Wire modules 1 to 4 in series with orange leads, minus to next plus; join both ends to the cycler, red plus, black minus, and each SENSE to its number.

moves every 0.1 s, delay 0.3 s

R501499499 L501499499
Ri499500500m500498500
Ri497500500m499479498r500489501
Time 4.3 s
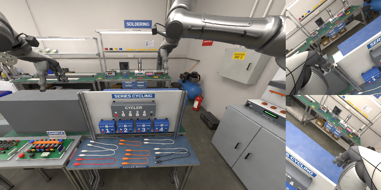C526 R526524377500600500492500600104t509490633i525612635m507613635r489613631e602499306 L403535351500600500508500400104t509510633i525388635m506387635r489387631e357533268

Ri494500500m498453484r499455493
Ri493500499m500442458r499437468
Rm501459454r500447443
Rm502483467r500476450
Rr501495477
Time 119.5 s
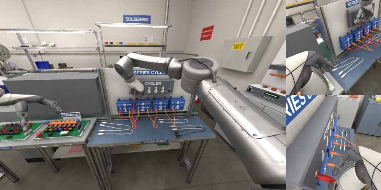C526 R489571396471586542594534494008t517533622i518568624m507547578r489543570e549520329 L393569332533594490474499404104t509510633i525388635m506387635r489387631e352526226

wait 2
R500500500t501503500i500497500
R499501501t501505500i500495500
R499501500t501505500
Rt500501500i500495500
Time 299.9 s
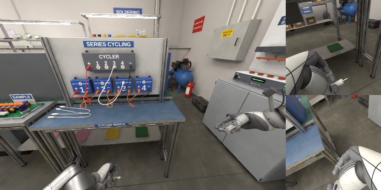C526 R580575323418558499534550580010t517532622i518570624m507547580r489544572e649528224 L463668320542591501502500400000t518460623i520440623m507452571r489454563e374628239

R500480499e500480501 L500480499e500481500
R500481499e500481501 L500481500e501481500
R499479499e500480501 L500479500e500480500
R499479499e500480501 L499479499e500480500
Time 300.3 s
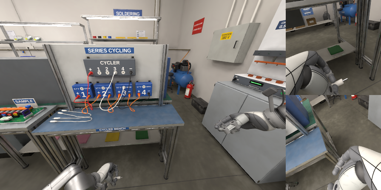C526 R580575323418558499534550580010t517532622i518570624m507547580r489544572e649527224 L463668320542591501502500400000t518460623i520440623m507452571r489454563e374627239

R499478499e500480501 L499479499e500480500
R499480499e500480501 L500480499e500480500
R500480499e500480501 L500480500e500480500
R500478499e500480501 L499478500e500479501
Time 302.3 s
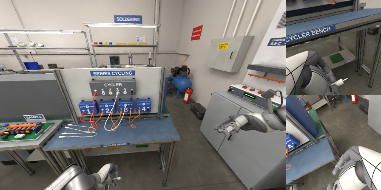C526 R580577323418558499534550580010t517532622i518570624m507547580r489544572e649527224 L463670320542591501502500400000t518460623i520440623m507452571r489454563e374628238

hold
hold
hold
hold
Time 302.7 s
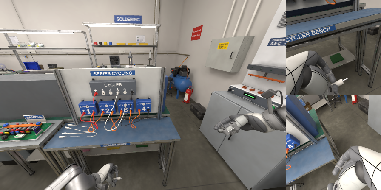C526 R580577323418558499534550580010t517532622i518570624m507547580r489544572e649527224 L463670320542591501502500400000t518460623i520440623m507452571r489454563e374628238

hold
hold
hold
hold
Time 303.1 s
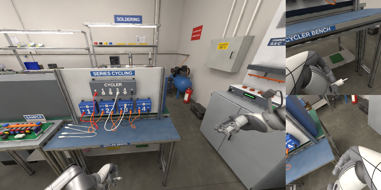C526 R580577323418558499534550580010t517532622i518570624m507547580r489544572e649527224 L463670320542591501502500400000t518460623i520440623m507452571r489454563e374628238

hold
hold
hold
hold
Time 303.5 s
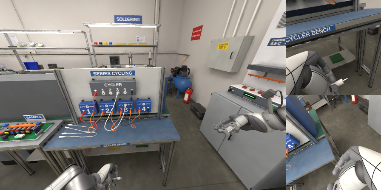C526 R580577323418558499534550580010t517532622i518570624m507547580r489544572e649527224 L463670320542591501502500400000t518460623i520440623m507452571r489454563e374628238

hold
hold
hold
hold
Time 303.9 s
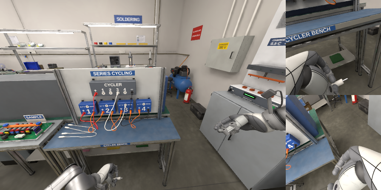C526 R580577323418558499534550580010t517532622i518570624m507547580r489544572e649527224 L463670320542591501502500400000t518460623i520440623m507452571r489454563e374628238

hold
hold
hold
hold
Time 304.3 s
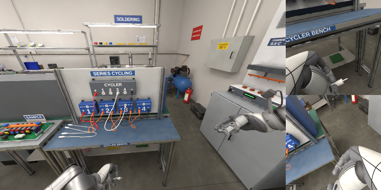C526 R580577323418558499534550580010t517532622i518570624m507547580r489544572e649527224 L463670320542591501502500400000t518460623i520440623m507452571r489454563e374628238

hold
hold
hold
hold
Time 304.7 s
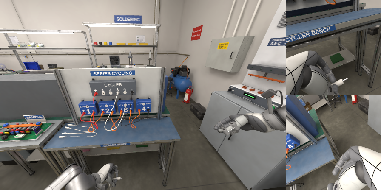C526 R580577323418558499534550580010t517532622i518570624m507547580r489544572e649527224 L463670320542591501502500400000t518460623i520440623m507452571r489454563e374628238

hold
hold
hold
hold
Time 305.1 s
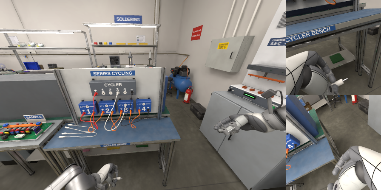C526 R580577323418558499534550580010t517532622i518570624m507547580r489544572e649527224 L463670320542591501502500400000t518460623i520440623m507452571r489454563e374628238

hold
hold
hold
hold
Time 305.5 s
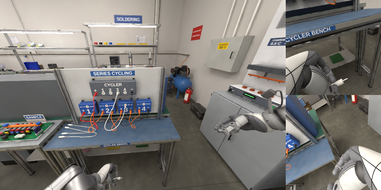C526 R580577323418558499534550580010t517532622i518570624m507547580r489544572e649527224 L463670320542591501502500400000t518460623i520440623m507452571r489454563e374628238

hold
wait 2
R494514498494504501500t500499500i500501500 L499488499500500498500
R488528498487509502500t500498500i500502500 L499476500500500497500
R484533498485511502500 L498467501500500496500
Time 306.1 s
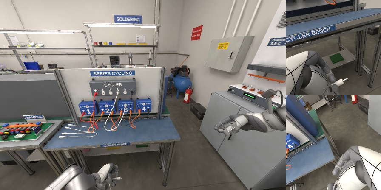C526 R580577323418558499534550580010t517532622i518570624m507547580r489544572e649527224 L463670320542591501502500400000t518460623i520440623m507452571r489454563e374628238

R482532498485510502500 L498462500500500494500
R481530497485510502500 L498459500500500494500t501495498
R479528497485510501500 L498459500500500494500e491487508
R478527498485510501500 L498460499500501494500r500501500e492488507
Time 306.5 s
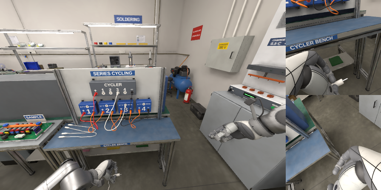C526 R574589323416555499541564564013t516530622i518572624m507547580r489544572e649526232 L463659321547588501502500400000t518460623i520440623m507452571r489454563e372625240

R476527498485510502500 L498459500500501494500m500500501r500501501
R475526498485510502500 L498459500500500495500
R475525498484511502500 L499459500500500494500m500501502r500500502
R474525497484511502500 L498460500500500494500
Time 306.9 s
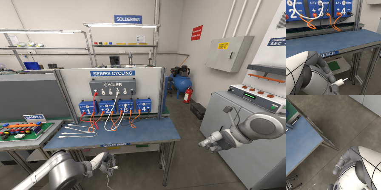C526 R564603322414551499547580538013t516530622i518572624m507547580r489544572e650529252 L462638321555583501501500400000t518460622i520440623m507452571r489455563e366617244

R473524497485510502500e490511544 L498460500500500494500e495487510
R473523498485510502500 L498460500500500494500r500501501e496488510
R472522498485510501500 L498459500500500494500e495487511
R472522497485510501500 L499460499500500494500
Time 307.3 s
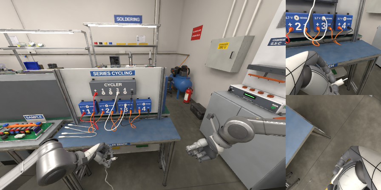C526 R552614321412548501548587510013t516530622i518572624m507547580r489544572e647534270 L462620321562579501502500400000t518460622i520439623m507453573r489455565e363610249

R472521498485510502500 L499460499501501494500
R471521498485510503500 L499459499501501494500
R470521498486510502500 L498459500500500494500
R470520497486511502500 L498460500500500494500
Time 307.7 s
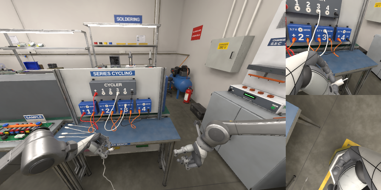C526 R540625321411546504545588482013t516530622i518572624m507547580r489544572e641541288 L462603321568573501502500400000t518460622i520439623m507453573r489456565e360604254

R470519497485511502500 L499460500500500494500e500488515
R470519498485510502500 L499459500500500495500e501488518
R470518498485510503500 L499459500500500494500e500486516
R469518497485510503500 L499459500500500494500
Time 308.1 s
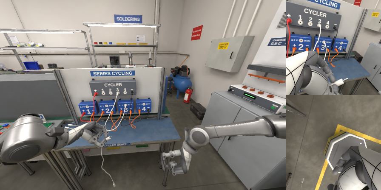C526 R528633320411545507538583459013t516530622i518572624m507547580r489544572e634549299 L461587321574568501502500400000t518460622i520439623m507453573r489456565e359598258

R469517498486510502500 L499460499500501494500
R469517498486511502500e476526518 L499463499500501495500
R469516498485511503500e479527514 L499468500501500495500
R468516498485510503500 L500474499501500496500
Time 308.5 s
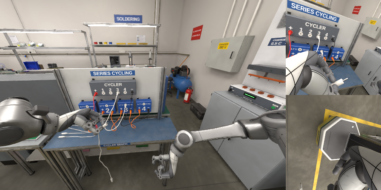C526 R514641320411544510527571436013t516530622i518572624m507547580r489544572e625560309 L461568321579562501502500400000t518460622i520439623m507453573r489456565e359591265

R468515498485510502500 L500482499500500497500
R468515498485510502500 L500490499
R467514498486511503500
R467513498486511503500
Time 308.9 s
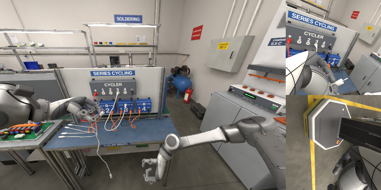C526 R500649319411544514514555417013t516530622i518572624m507547580r489544572e615572316 L461556322582557501501500400000t518460622i520439623m507453573r489456565e359585269

R468512498486510503500
R467512498485510503500
R466511498485511503500
R466510498486511502500
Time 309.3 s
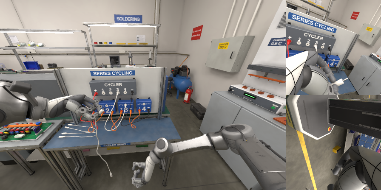C526 R485655319412545518498534406013t516530622i518572624m507547580r489544572e605585319 L461554322583556501501500400000t518460622i520439623m507453573r489456565e359584270

R466509499486510502500
R467507499488509502500
R471505499491507502500
R483502499496504502500
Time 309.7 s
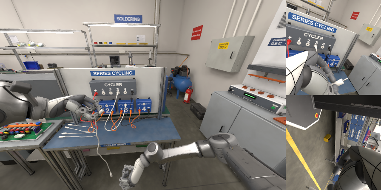C526 R468661319414547521481509402013t516530622i518572624m507547580r489544572e592602318 L461554322583556501501500400000t518460622i520439623m507453573r489456565e359584270

hold
hold
hold
R501499499500500500500
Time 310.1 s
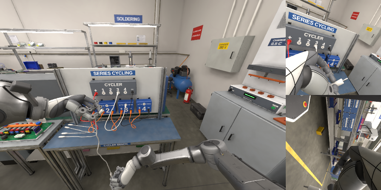C526 R460663319415547523474500403013t516530622i518572624m507547580r489544572e586608316 L461554322583556501501500400000t518460622i520439623m507453573r489456565e359584270

hold
hold
L502499498
hold
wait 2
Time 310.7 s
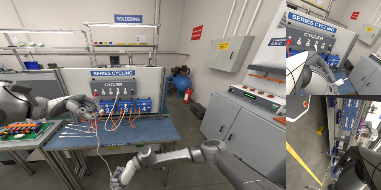C526 R460663319415547523474500403013t516530622i518572624m507547580r489544572e586607316 L461554322583556501501500400000t518460622i520439623m507453573r489456565e359584270

hold
hold
R498511510i500499500
R495521519t500503499i500496498m500500499r500500499
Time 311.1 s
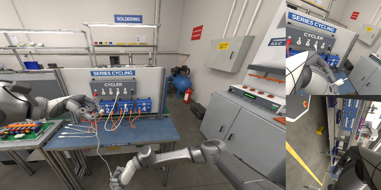C526 R460663319415547523474500403013t516530622i518572624m507547580r489544572e586607316 L461554321583556501501500400000t518460622i520439623m507453573r489456565e359584270

R491518516t500501500i500499500m500500501r500499500
R488511510m500500501
R489505505
R492502502
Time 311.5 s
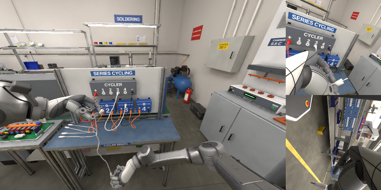C526 R458667323415547522474500403012t516530622i518571623m507547580r489544571e583610316 L461554321583556501501500400000t518460622i520439623m507453573r489456565e359584270

R497500501r500501500
hold
hold
hold
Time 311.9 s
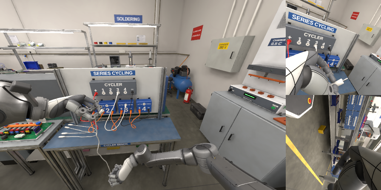C526 R454671326415547523474500403012t516531622i518571624m507547580r489543572e577613316 L461554321583556501501500400000t518460622i520439623m507453573r489456565e359584270

R500499499
Rt500501500i500498500
R501499500t501505500i501495500
hold
R501499500t501505500i501495500
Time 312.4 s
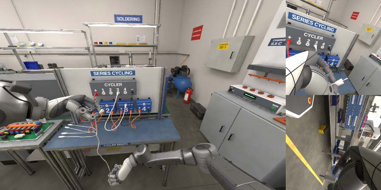C526 R453671326415547523474500403012t516531622i518571624m507547580r489544572e576613316 L461554321583556501501500400000t518460622i520439623m507453573r489456565e359584270

R501499500t501505500i500495500
Ri500495500
Rt501504500i500495500
Rt501505500i501494499
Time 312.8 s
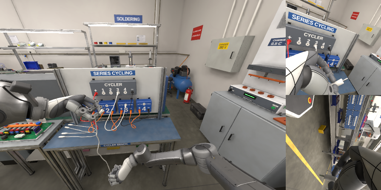C526 R454671327415547523474500403004t517536622i519565624m507547580r489544572e576613316 L461554321583556501501500400000t518460622i520439623m507453573r489456565e359584270

Rt500505498i501494497m500500499r500500499
Rt501513494i502487492m500500497r500500497
Rt502521489i504480486m500500496
Rt503523489i505479487r500500497
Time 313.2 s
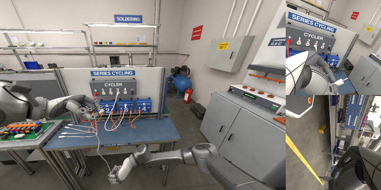C526 R454671327415547523474500403000t518540623i519561625m507547580r489544571e576613316 L461554321583556501501500400000t518460622i520439623m507453573r489456565e359584270

Rt502520491i504483490m500500497r500500497
Rt502516494i503486493m500500497r500500497
Rt502516494m500500497r500500497
Rt502515493m500500497r500500497
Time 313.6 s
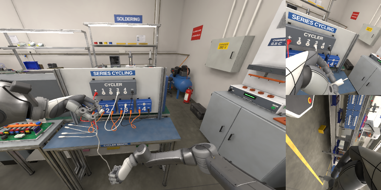C526 R454671327415547523474500403000t518540622i519560624m507547576r489544568e576613316 L461554321583556501501500400000t518460622i520439623m507453573r489456565e359584270

R501499500t501514493i500485491m500500497r500501497
Rt501514494m500500497r500501497
hold
Rt502515493i503486492m500501497r500501498
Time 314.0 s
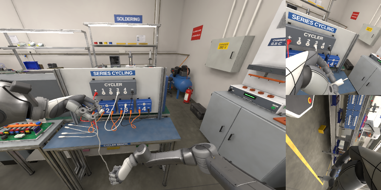C526 R454671327415547523474500403000t518541622i523561625m507547573r489544564e576613316 L461554321583556501501500400000t518460622i520439623m507453573r489456565e359584270

hold
hold
hold
hold
